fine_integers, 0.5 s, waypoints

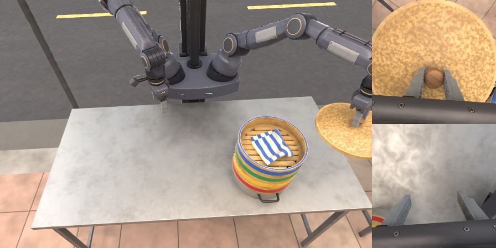R 391 -178 1063, 0 0 -100, -91 -41 0, 80. L 582 553 1103, 17 9 -98, 49 -87 1, 31. Base. Camera 1144 -93 1796, -65 2 -76, 6 100 -2
39109,-17828,106311,26366,-17052,99,8016,58212,55300,110305,-29855,-7790,-2883,3074,0,0,0

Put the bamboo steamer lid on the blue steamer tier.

39102,-17843,106312,26370,-17055,98,8016,57845,49980,112735,-29853,-7788,-2871,0,7,16,-1
